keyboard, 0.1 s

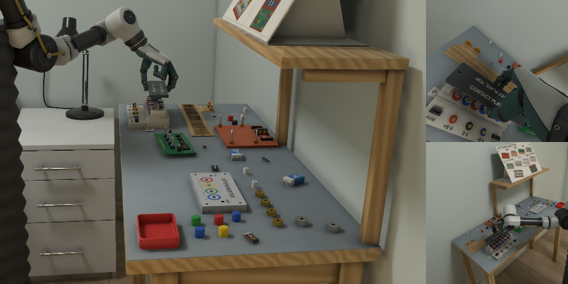R -156 368 1673, 0 100 0, 99 0 16, 52, tips 16 14 125, 24 81 126, 6 81 125, -10 42 57, -22 41 51. Base. Camera 474, 1 31 95, 100 -4 0

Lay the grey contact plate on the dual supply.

> a1 f2 x15
